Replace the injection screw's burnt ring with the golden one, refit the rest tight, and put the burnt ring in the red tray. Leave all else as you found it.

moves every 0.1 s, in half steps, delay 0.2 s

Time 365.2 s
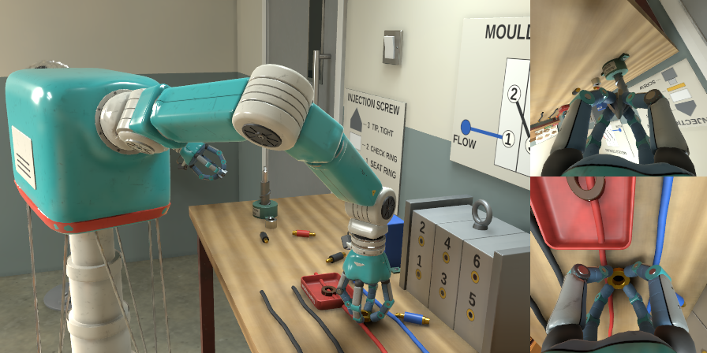C516 R546623469500600500587500451025t500481622i519500621m500519621r481500621e502524433 L468600623579558480505526596015t500514620i514500620m500486621r486500621e364581669

R495424544509494485500 Li481506488m502518488r519506488
R495438567515490479500 Li481506488m502518488r519506488
R494454583516486475500 Li481506488m502518489r519506488
R493464591518486471500 Li481506488m502518489r519506488
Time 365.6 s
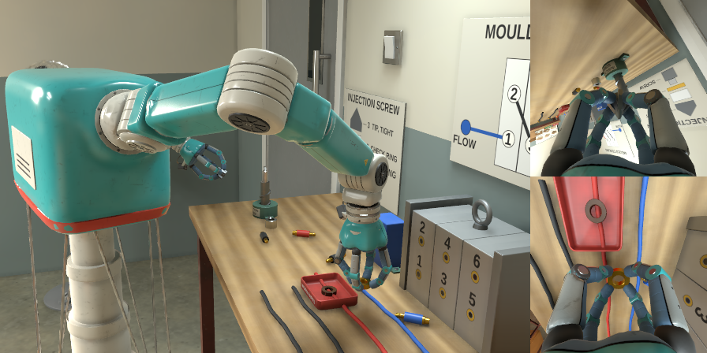C516 R546609478510599507589495454025t500481622i519500621m500519621r481500621e497519430 L468600623579557480505526596015t500514620i514500620m500486620r486500621e364581669

R493466591518486469500 Li481506488m502518489r519506488
R493466591518486469500 Li481506488m502518489r519506488
R493466591516486471500 Li481506488m502518489r519506488
R493468591516488471500 Li481506488m502518489r519506488
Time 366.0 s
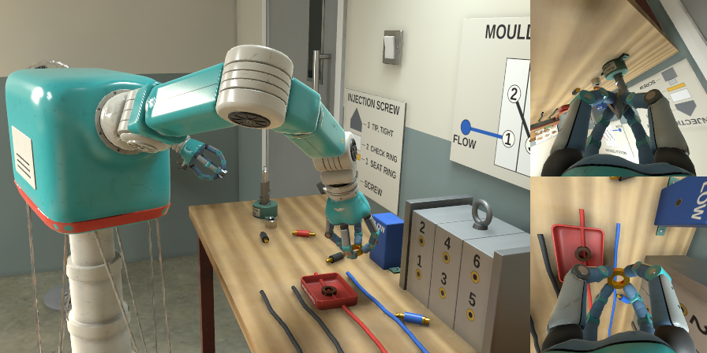C516 R545601498530593521590479462025t500481622i519500621m500519621r481500621e497518430 L468600623579558480505526596015t500514620i514500620m500486620r486500621e364581669

R495466591516488469500e530508526 Li481506488m502518489r519506488
R493466591514488467500 Li481506488m502518489r519507488
R491466593512488467500 Li481506488m502518489r519507488
R489468595510488469500 Li481506488m502518489r519507488
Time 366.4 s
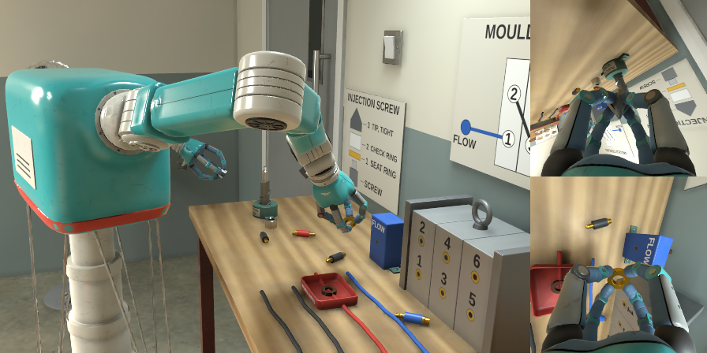C516 R544594518548581534587462467024t500481622i519500621m500519621r481500621e504520436 L468600623579557480505526596015t500514620i514500620m500486620r486500621e364581669

R485468597506488473500 Li481506488m502518489r519507488
R479470600502488478500 Li481506488m502517489r519507488
R475474602497488482500e555522592 Li481506488m502517489r519507488
R471476600491488489500 Li481506488m502517489r519507488
